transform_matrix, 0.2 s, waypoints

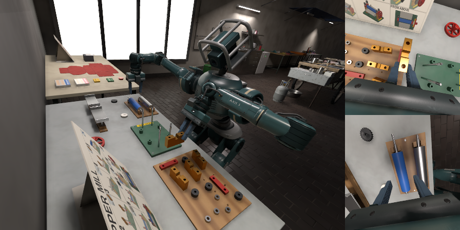R 389 -362 121, 0 -1 -100, -100 0 0, 58. L 420 190 139, 53 0 -85, 0 -100 -1, 20. Base. Camera 790 593 522, -53 -70 -48, -82 56 11
right matrix: -0.001 -1.000 0.001 0.389 -1.000 0.001 -0.010 -0.362 0.010 -0.001 -1.000 0.121; gripper: 0.058
left matrix: 0.850 -0.003 0.526 0.420 -0.005 -1.000 0.003 0.190 0.526 -0.005 -0.850 0.139; gripper: 0.020
base: 0.000 0.000 0.000

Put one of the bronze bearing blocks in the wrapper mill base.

right matrix: -0.001 -1.000 0.002 0.388 -1.000 0.001 -0.009 -0.363 0.009 -0.002 -1.000 0.121
left matrix: 0.847 -0.005 0.532 0.415 -0.006 -1.000 -0.001 0.141 0.532 -0.003 -0.847 0.156; gripper: 0.000
